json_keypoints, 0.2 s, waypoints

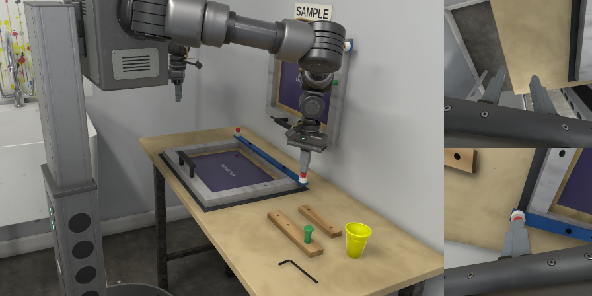R 536 -288 79, 0 0 -100, -41 91 0, 0. L 400 340 171, 0 0 -100, -50 -87 0, 40. Base. Camera -286 -1127 602, 49 79 -37, 86 -51 3
{"right": {"points": [536.0, -288.4, 199.2, 540.2, -297.6, 79.2, 532.1, -279.4, 79.1]}, "left": {"points": [399.3, 340.0, 290.8, 384.6, 314.2, 170.7, 414.8, 366.4, 170.9]}, "base": [0.0, 0.0, 0.000]}

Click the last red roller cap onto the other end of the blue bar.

{"right": {"points": [536.1, -288.3, 188.0, 540.4, -297.6, 68.0, 532.2, -279.2, 68.0]}, "left": {"points": [399.2, 340.1, 290.9, 384.5, 314.2, 170.8, 414.7, 366.4, 171.0]}}
